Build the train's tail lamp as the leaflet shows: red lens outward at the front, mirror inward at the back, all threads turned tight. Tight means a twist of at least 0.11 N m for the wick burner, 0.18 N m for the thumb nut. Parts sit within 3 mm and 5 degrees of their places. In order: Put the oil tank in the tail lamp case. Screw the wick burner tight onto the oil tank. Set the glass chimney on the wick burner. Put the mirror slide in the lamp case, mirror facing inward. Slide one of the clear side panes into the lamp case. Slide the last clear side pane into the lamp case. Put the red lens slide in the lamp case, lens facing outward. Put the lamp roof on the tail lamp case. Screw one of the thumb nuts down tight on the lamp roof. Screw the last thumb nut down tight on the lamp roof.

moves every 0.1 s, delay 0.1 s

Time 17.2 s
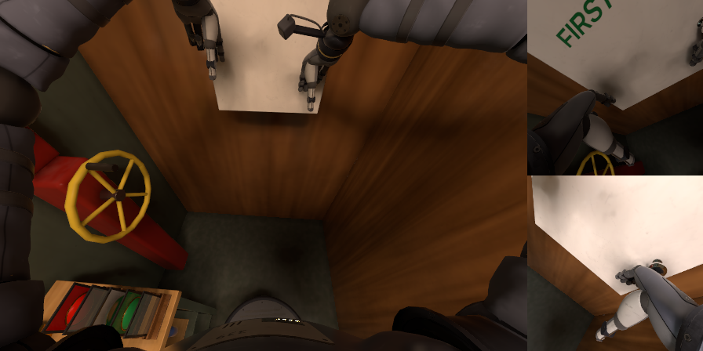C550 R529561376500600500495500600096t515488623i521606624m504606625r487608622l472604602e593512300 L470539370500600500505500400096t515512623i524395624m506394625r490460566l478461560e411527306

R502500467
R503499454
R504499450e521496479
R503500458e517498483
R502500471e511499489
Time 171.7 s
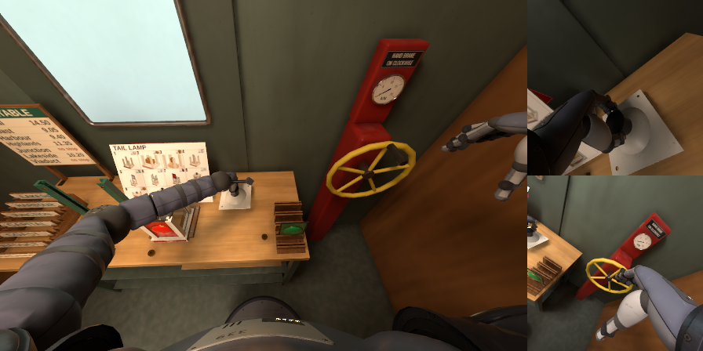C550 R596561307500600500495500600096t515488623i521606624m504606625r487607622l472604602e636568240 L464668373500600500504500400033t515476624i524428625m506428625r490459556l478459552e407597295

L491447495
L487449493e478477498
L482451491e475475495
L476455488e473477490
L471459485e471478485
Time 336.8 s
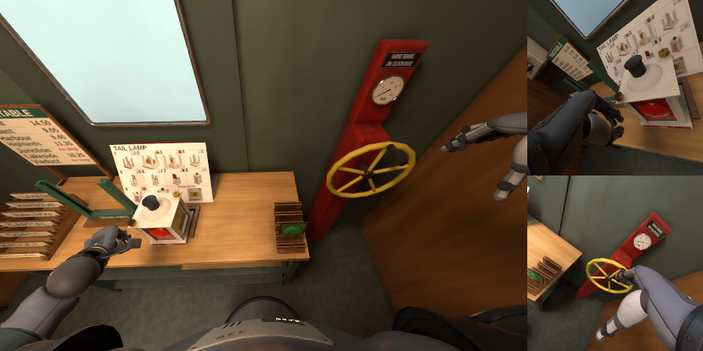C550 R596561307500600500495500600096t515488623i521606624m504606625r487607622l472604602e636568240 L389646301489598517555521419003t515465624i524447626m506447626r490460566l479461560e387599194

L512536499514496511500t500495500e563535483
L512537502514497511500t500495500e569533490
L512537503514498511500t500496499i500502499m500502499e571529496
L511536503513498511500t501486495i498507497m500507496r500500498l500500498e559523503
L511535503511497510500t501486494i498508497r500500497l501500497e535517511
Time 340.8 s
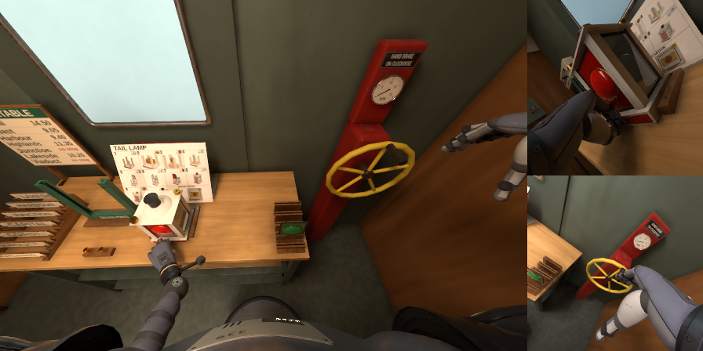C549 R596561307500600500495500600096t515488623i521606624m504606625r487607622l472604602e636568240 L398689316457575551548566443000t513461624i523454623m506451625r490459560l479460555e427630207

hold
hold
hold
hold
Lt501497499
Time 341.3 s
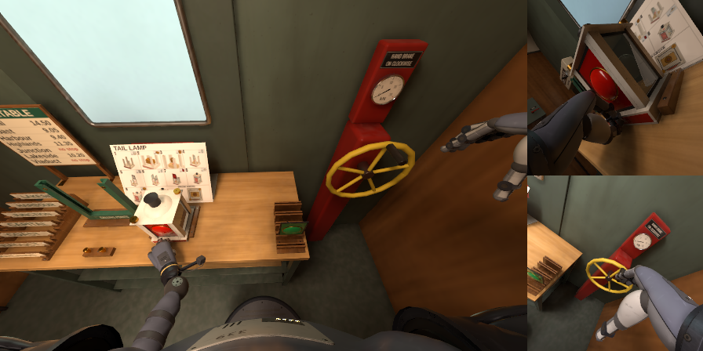C549 R596561307500600500495500600096t515488623i521606624m504606625r487607622l472604602e636568240 L398689316458575551548566443000t513461624i523454623m506451625r490459560l479460555e427630208

R500500501
L499500502
hold
L499500502t501497499
hold
L499500503
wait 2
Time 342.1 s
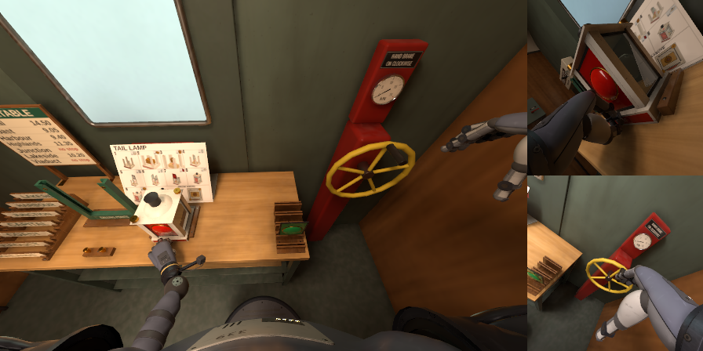C550 R596561307500600500495500600096t515488623i521606624m504606625r487607622l472604602e636568240 L398689316458575551548566443000t514461624i523453624m506451625r490459560l479460555e427630208

L501494492i501497501
L502488482
L505485477t500505501i502491502m501492501r500500502l500500501
L510483477t500520502i501477503m501479502r500500503l500500502e493488478
L520479480t500530501i500469501m500469501r500500504e497488479
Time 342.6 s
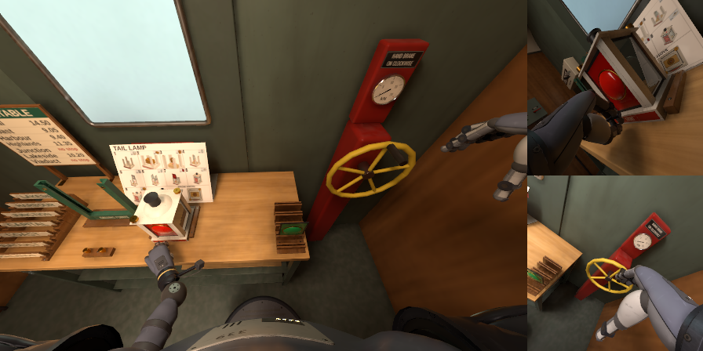C550 R596561307500600500495500600096t515488623i521606624m504606625r487607622l472604602e636568240 L399685310458575551548566443000t514461624i525449625m506449625r490459560l479460555e427627200

L529475484t500526500i499475500m500477500l500500502e506490479
L535472487i499484498m500484499l500500502e504491483
L538471488t501506499m500493499r500500502e503491485
L537471488t501501500i499498499l500500502e499492489
L534474488r500501501e503494490
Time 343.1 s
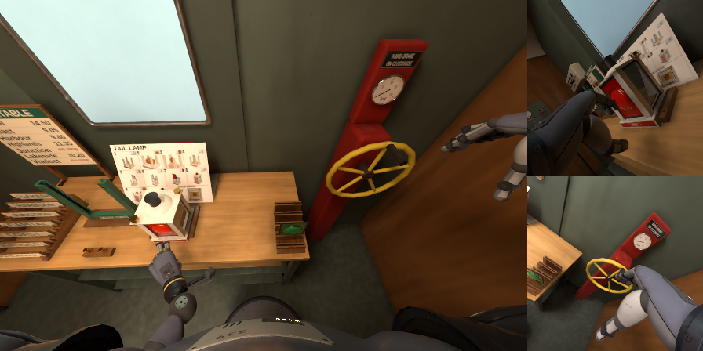C550 R596561307500600500495500600096t515488623i521606624m504606625r487607622l472604602e636568240 L415671301457575551548566443059t514491624i525416626m507417626r490459565l478460558e427621190

L526479490r500501501e506496492
L519485493l501501501e503498496
L510492497e498499500
hold
hold
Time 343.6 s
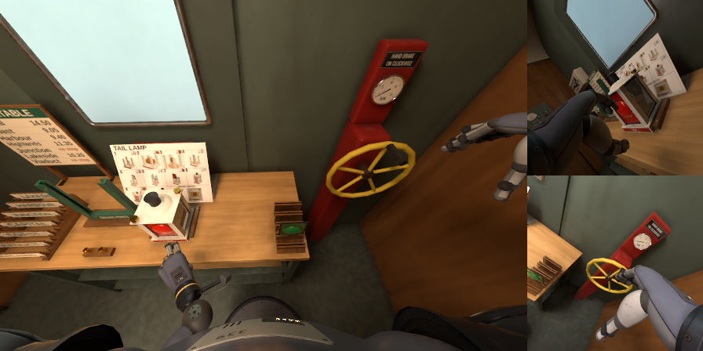C550 R596561307500600500495500600096t515488623i521606624m504606625r487607622l472604602e636568240 L427661297457575551548566443060t515491625i524416625m506416625r490460566l479461560e428619187

hold
L500500500
hold
hold
hold
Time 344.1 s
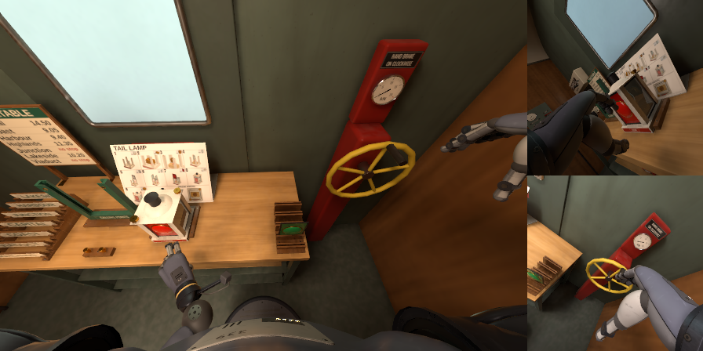C550 R596561307500600500495500600096t515488623i521606624m504606625r487607622l472604602e636568240 L428661297457575551548566443060t515491625i524416625m506416625r490460566l479461560e428619187

hold
hold
hold
hold
hold
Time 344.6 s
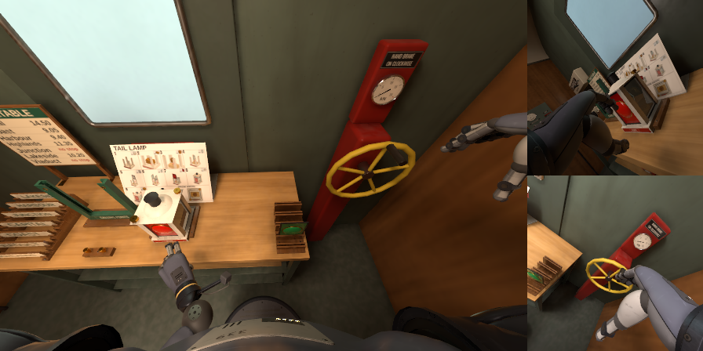C550 R596561307500600500495500600096t515488623i521606624m504606625r487607622l472604602e636568240 L428661297458575551548566443060t515491625i524416625m506416625r490460566l479461560e428619187

done
